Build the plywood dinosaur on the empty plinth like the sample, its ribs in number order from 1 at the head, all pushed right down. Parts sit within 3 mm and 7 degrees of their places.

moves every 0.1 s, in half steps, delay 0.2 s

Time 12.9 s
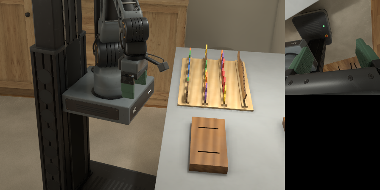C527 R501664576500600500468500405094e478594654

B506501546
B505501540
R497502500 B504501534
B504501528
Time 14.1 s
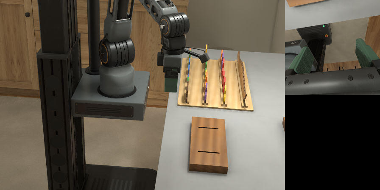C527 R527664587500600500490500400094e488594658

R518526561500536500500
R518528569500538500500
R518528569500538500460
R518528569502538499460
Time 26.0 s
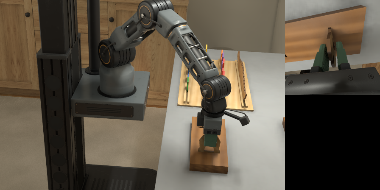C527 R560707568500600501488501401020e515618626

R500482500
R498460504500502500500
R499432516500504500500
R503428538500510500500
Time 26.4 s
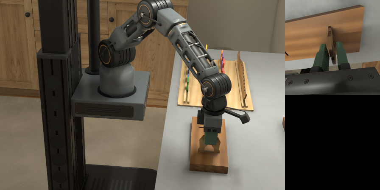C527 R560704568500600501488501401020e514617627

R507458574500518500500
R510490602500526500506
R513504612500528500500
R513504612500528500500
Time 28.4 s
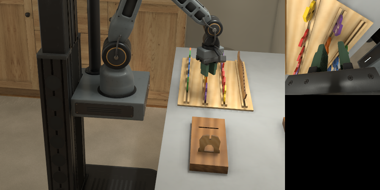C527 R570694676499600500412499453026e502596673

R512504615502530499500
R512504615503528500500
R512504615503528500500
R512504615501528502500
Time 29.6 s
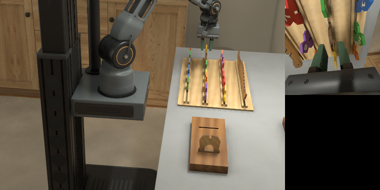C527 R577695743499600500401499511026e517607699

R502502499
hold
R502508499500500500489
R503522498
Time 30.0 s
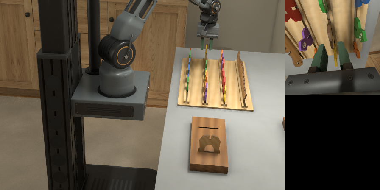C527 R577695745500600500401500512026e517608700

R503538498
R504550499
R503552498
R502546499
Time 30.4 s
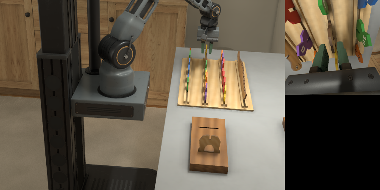C527 R578700745500600500401500512018e519609701

R500534500
hold
hold
R500502500501500502485
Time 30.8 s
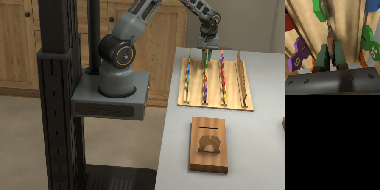C527 R578709744500600500401500512015e522612703

hold
R502502499
hold
hold
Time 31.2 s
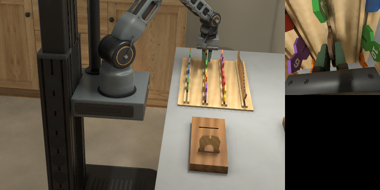C527 R578709744499600501401499512011e522613703

hold
R500500500
R500488500
R500472500
R500444500
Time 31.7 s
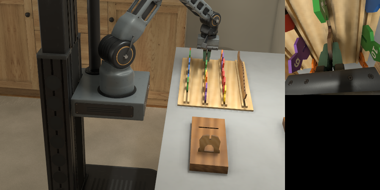C527 R578709744499600500401499512006e522613703

R499418498
R498402497
R498400494500498500500
R495426466500490500500
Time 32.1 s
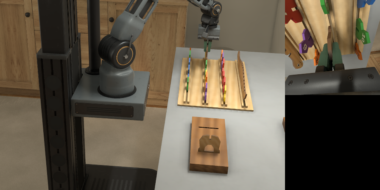C527 R578691744499600501401499512006e516607699

R492460432500478500500
R489486407498470501500
R487498398498466501500
R485504395500466500500
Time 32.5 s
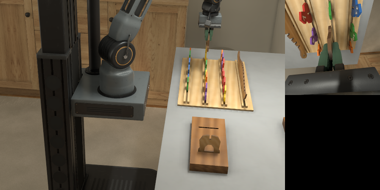C527 R577680734499600501400499501006e511602693

R485504392499466498500
R486504393499466498500
R486504393498466501500
R486504393498466501500
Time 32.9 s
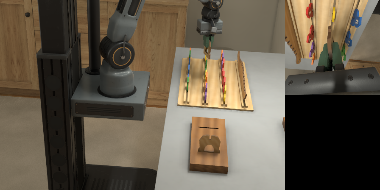C527 R574680712500600501403500475006e503597683

R486504393500466500500
R486504393500466500500
R486504393497466500500
R487504391497466500500
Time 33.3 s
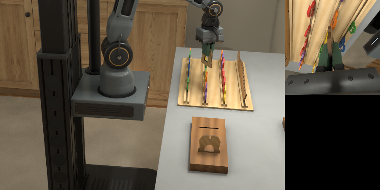C527 R570680689499600501413500452006e496595676

R486504393499466498500
R486506393500466500500
R487508391498466501500
R487514391497466500500
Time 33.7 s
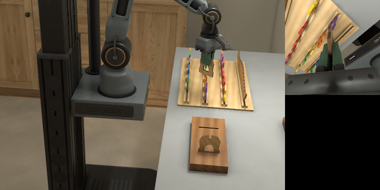C527 R566681663500600501430501428006e492594671

R486518393497466500500
R486526396498466501500
R489534397498466501500
R489540397500466500500
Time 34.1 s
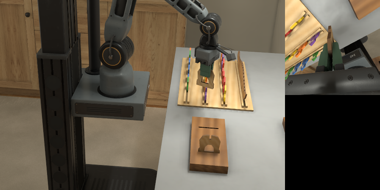C527 R563683643499600501448500415006e493594668

R487542398499466498500
R488540399497466500500
R489538404498468501500
R492530424500474500500
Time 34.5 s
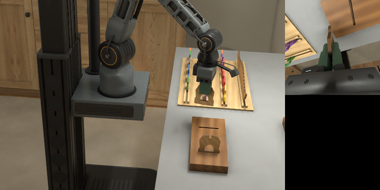C527 R560691621499600501471501404006e500596660

R494522448499482498500
R498512474
R500508490498498501500
hold
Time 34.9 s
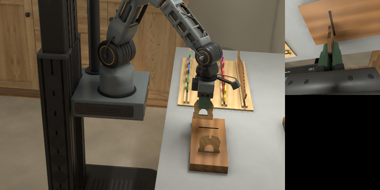C527 R558696607500600500488500401006e505600652

R501502502
hold
hold
R507508500498500501500
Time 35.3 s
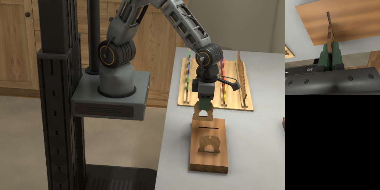C527 R558697607499600500488500401006e505600651

R517516500495500504500
R526524501489500505500
R528528502488500507500
R520526503490500507500
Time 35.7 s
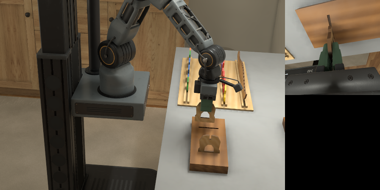C527 R561699607497600497488497401006e507601651

R511522502494500505500
R503516500
R500510500
R500506503
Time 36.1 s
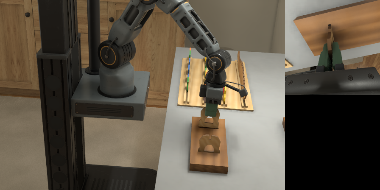C527 R565704607493599491489490401006e513604650

hold
R502506506
hold
R504506502507500500500
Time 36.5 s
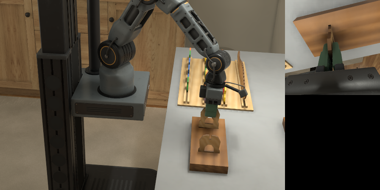C527 R565704607493599490488489401006e513604650

R505506496513500498500
R501508494515500494500
R497510492513500491500
R494508495506500491500
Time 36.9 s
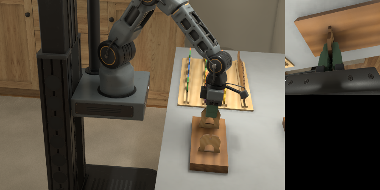C527 R565705607495600497488497401006e513605648

R495510496501500494500
R496512498
R499514498
hold
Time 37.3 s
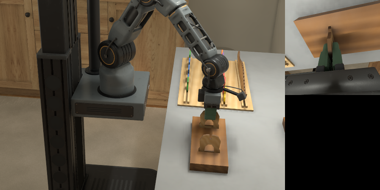C527 R564706606500600500488500401006e512604647

R500506500500500500500
hold
hold
hold
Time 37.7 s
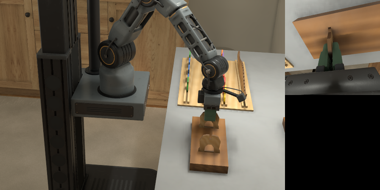C527 R564707606499600500488500401006e513605647

hold
R500502500
hold
hold
hold
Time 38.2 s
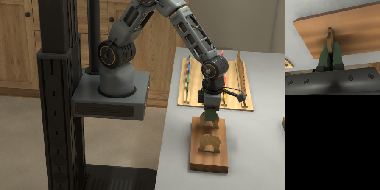C527 R564707606500600500488500401006e513605647

R500502500500500500514
hold
hold
hold
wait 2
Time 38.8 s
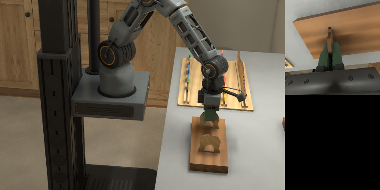C527 R564707606500600500488500401008e513605647

hold
hold
R500498500
R500484500
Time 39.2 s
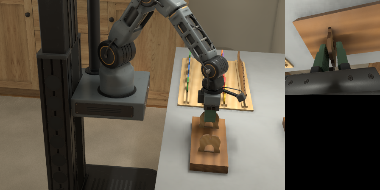C527 R564707606500600500488500401020e513605647

R500464500
R501438504
R506432518500506500500
R520456545500520500500
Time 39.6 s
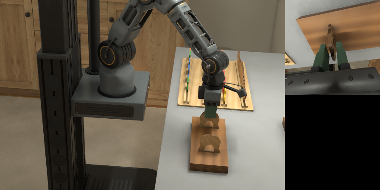C527 R564701606500600500488500401020e511603648

R532484568501530502506
R538500579501534502500
R537504584500536500500
R538506586500538500500
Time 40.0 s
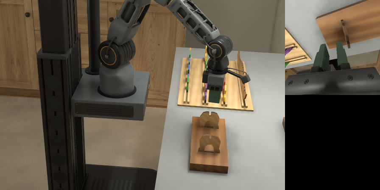C527 R569692617499600500473500404020e508600654

R540504585502538499500
R540504585502536499500
R540504585502536499500
R540506585500536500500
